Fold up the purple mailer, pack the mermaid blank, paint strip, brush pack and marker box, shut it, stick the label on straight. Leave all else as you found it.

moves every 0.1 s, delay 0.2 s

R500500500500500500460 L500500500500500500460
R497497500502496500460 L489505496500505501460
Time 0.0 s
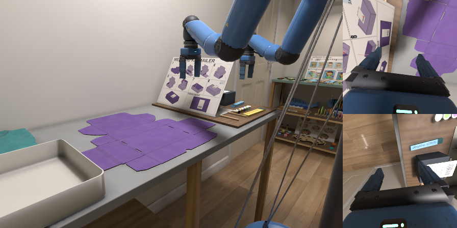C517 R611540576500600500430500428094e630503502 L521531504500600500430500428094e547497433

R492493500504489500460 L471512489501512502460
R488491500506485500460 L461517485501515503500
R487491500507484500460 L458519484501516503460
R488491500507483500460 L459519484501517503460
R488491501506484500460 L462517485501517503460
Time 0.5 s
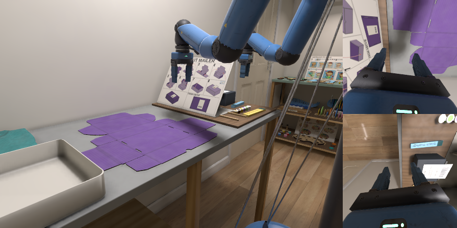C517 R607537576499600507444505417053e629504500 L508537500497600501419498442064e544498430

R488491501506484500469 L466516485500516504460
R489492501506484500500 L470515485500516504472
R488491501506484500500 L472514484501517504500
R487490500507484500500 L474513484501517504500
R487490499507484500500 L476513484500517504500
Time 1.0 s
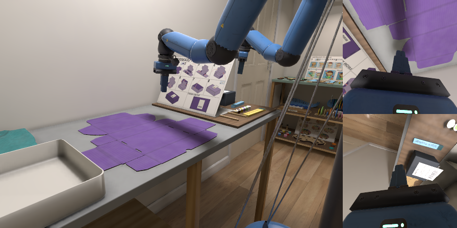C517 R601532577495598518472516405000e628505497 L488546491492600504404494471000e538499425

R487490499506484500500 L478512484500516504500
R486490500506484501500 L480512484500516504500
R486489500506484501500 L481511485500517504500
R485488499506484500500 L482511485499517504500
R483487499507484500500 L483511485499516504500
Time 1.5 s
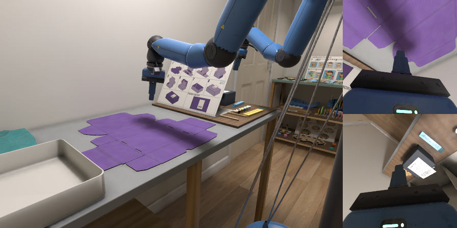C517 R592526577487595529506529405000e627506494 L474554481487599508401486507000e536501418

R482487499506484500500 L484510484500516503500
R481485497506484500500 L485510484500517503500
R479483497506484500500 L485510485500516504500
R477481496506484500500 L485510484500516504500
R474477495506484500500 L486510484500517504500
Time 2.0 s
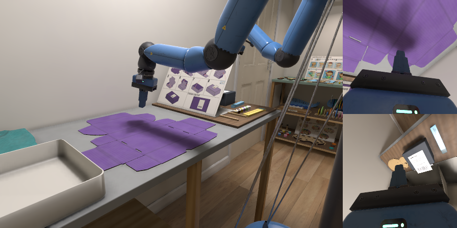C517 R583519576478591534532540414000e626506494 L466560474484598512408481535000e535502414

R470474494506483500500 L486510485499517504500
R468472492506483500500 L485510485499516504500
R467471492505484500500 L484510485500516504500
R476479494504488500500 L489508488500512502500
R490491498 L496503495500505501500
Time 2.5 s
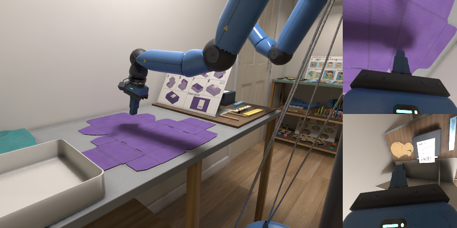C517 R565503572466587535559549436000e618502498 L457566464481597517428475564000e533503409

R499498500
hold
R501500500
hold
R499499500 L500499499
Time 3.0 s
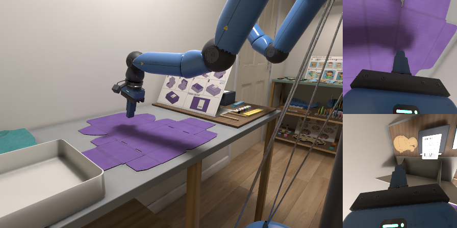C517 R562501571464587535561550439000e617501499 L456567463481597518431474568000e533503408

R500494500e500494501 L500494499e500494500
R501487500e500487500 L500487500e499486500
R501483499e500482500 L500483500e499482500
R501485499e500485500 L501485500e500484500
R500492500e500492500 L500492500e500491500
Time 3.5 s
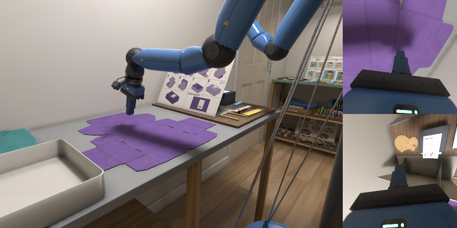C517 R562496571465587535561550439000e617496499 L455562463481597518431474568000e533498408

R500498500
hold
L500499500
hold
hold
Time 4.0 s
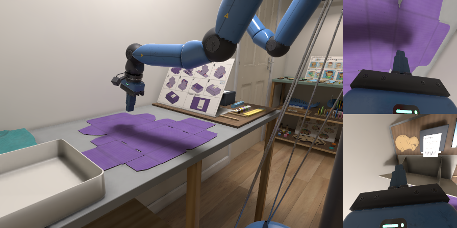C517 R562494571465587535561550439000e617494499 L455560463481597518431474568000e533496408

B499504500
B497511500
B494520499
B491528499
B489535500
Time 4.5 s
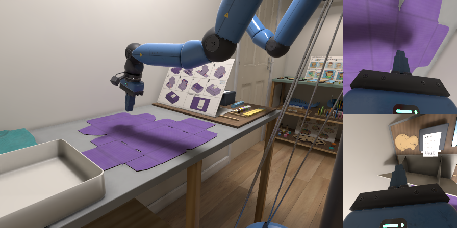C517 R561494570464587535561550439000e616494497 L455560461481597518431474568000e532496406

B487541500
B486545499
B485546499
B485546499
B486546499
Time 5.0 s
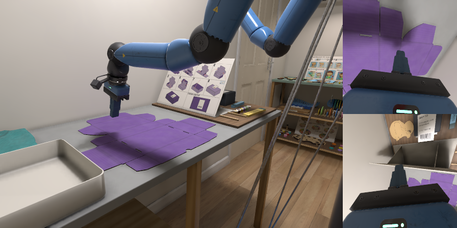C517 R549494545465586536561550439000e604494473 L443560437481597518431474568000e520496383

B487543499
B488538499
B490532500
B492524500
B495516500
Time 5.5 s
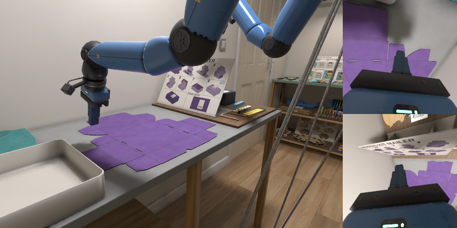C517 R539494524465586536561550439000e593494452 L432560416482597519431474568000e509496362

B498507500
hold
hold
hold
hold
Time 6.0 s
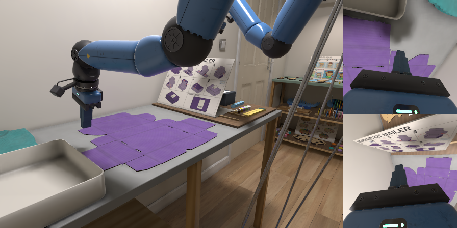C517 R537494521465587536561550439000e591494448 L430560413482597518431474568000e507496358

hold
hold
hold
hold
hold
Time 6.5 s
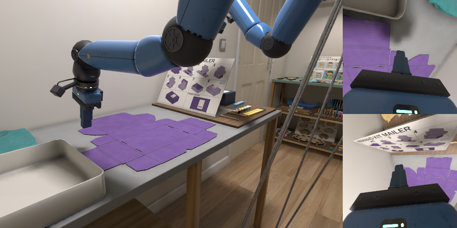C517 R537494521465586536561550439000e591494448 L430560413481597518431474568000e507496358

R492520493498500499500 L500517501
R484540484497500497500 L499532501
R481547481497500496500 L498527500
R481547481497500497500 L498515500
R482547481497500497500
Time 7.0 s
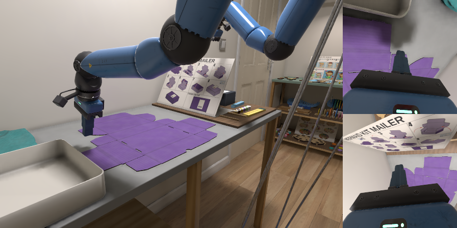C517 R532508516468589532563545437000e592497442 L430570414482597518431474568000e505495359

R483546482497500497500 L501500500
R483546482496500497500
R483546482497500497500 L501500500
R482546482497499497500
R481546482497499497500
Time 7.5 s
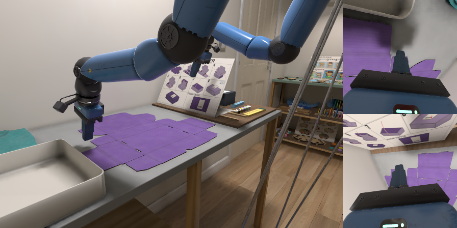C517 R522532507473593527565538434000e592499436 L430571414481597518431474568000e505495359

R481546482497500497500
R482546482496500497500
R482545482496500497500
R483543483497500497500
R489532489
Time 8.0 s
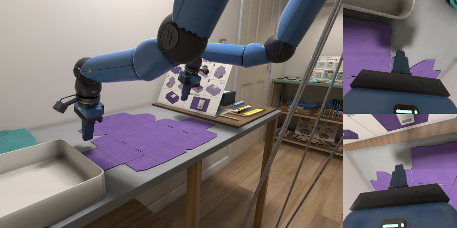C517 R511561495480596520568528432000e586497435 L430571414481597518431474568000e505495359

R495519496499500500500
R498508499
hold
hold
R501499500
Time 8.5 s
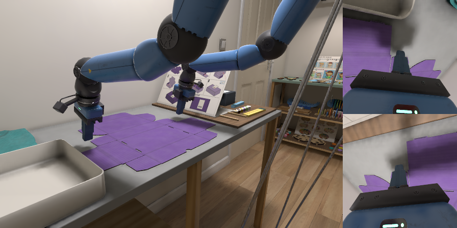C517 R508571493482597518568526432000e582495437 L430571414481597518431474568000e505495359

hold
R500506499 L500507499
R500518498 L501519498
R501521498500499500500 L501521497
R501513498 L502513496
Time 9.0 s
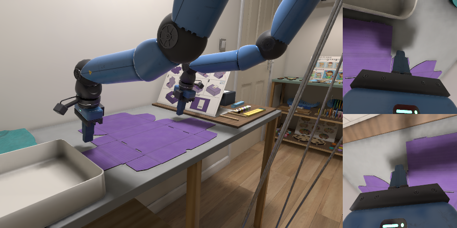C517 R508574492482597518569526432000e582495437 L430574413482597518431474568000e505495360

R505504495 L506505494
R510500490 L511501490
R515500485 L516501485
R518500482 L519501482
R519500482 L519501482
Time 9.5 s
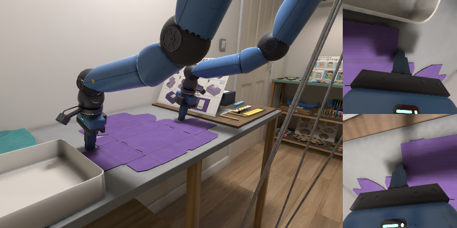C517 R512579488481597518569526432000e585497434 L434579409481596519431473568000e509497356

R517501484 L517501483
R511491486 L513491490499500499540
R504473488499500501500 L509474501499500499540
R502470480498499503500 L514470512498500498540
R506483464497498505500 L527482520496500496540
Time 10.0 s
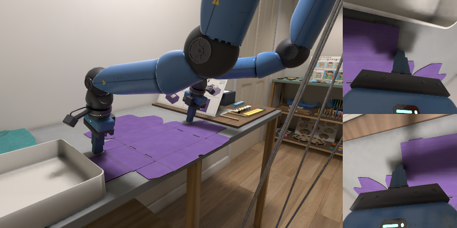C517 R519575480481597518569526432000e594501427 L442576402482597518431475568000e517501350

R509495453495498506500 L537492525495500495540
R510499450495498506500 L540496526494500494540
R510500450495498507500 L539498525494500494540
R509500450495498507500 L539498525495500494536
R509500451495498507500 L539499525495500494500
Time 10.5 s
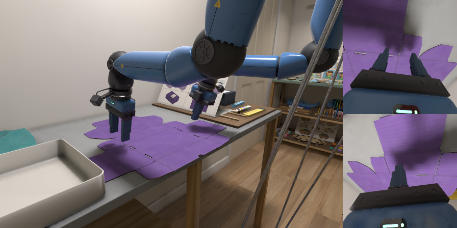C517 R523568458471595511568528433000e609504416 L459568414490599509429486570065e521501353

R509500451495497507500 L539499525495500494500
R510500450495497507500 L531501520496500495500
R509501449494497507500 L517505511498500497500
R508502450494497508500 L506506504
R508504450495497508500
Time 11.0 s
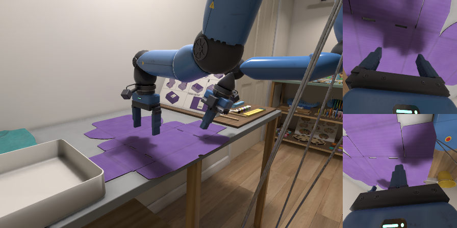C517 R529568427457590500567531433000e631503410 L478569427499600500429500570094e522500361

R507509451495496509500
R504516453494495511500
R502519464495496509500
R501516482497497505500
R500510494
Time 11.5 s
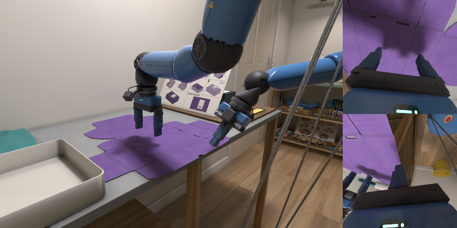C517 R532575403443582489566537435000e641500416 L479570427500600500429500570094e522500361

R500505498
hold
hold
hold
R496515500500501500500 L500515500500501500500
R493528500 L499529500
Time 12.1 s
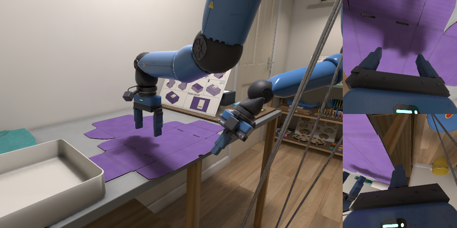C517 R532577401442580487566537435000e640500416 L478570427500600500429500570094e522500361

R494521501500501500500 L500526499
R496509503 L501516498
R497503504 L502508497
R495498505
R496488504
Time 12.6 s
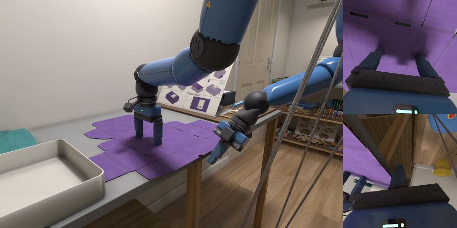C517 R530586402442580488565537434000e634502415 L478579427500600500429500571094e521499363

R498478502
R496471503
R493467507
R488468512500500500500
R483472516500501498500
